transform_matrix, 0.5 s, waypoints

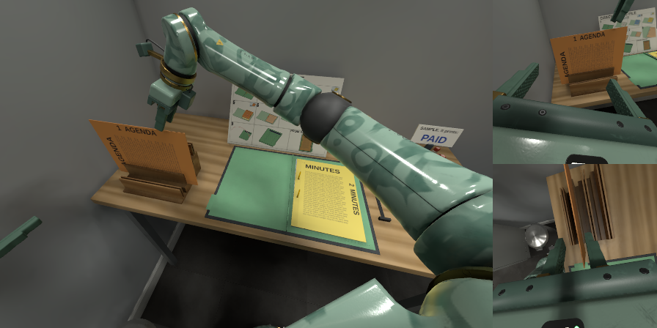R 604 8 276, 24 43 -87, 83 -56 -5, 32. L 487 321 233, 75 -65 -7, -63 -69 -35, 110. Base. Head -22 46. Camera 144 -30 547, 65 -26 -72, -37 -93 0
right matrix: 0.511 0.826 0.238 0.604 0.708 -0.562 0.428 0.008 0.487 -0.050 -0.872 0.276; gripper: 0.032
left matrix: -0.178 -0.633 0.754 0.487 -0.307 -0.692 -0.653 0.321 0.935 -0.347 -0.071 0.233; gripper: 0.110
base: 0.000 0.000 0.000
head: -0.381 0.799

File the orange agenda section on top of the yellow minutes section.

right matrix: 0.512 0.825 0.239 0.606 0.707 -0.563 0.429 0.007 0.488 -0.051 -0.871 0.251; gripper: 0.027
left matrix: -0.179 -0.633 0.754 0.487 -0.307 -0.692 -0.653 0.321 0.935 -0.348 -0.070 0.233
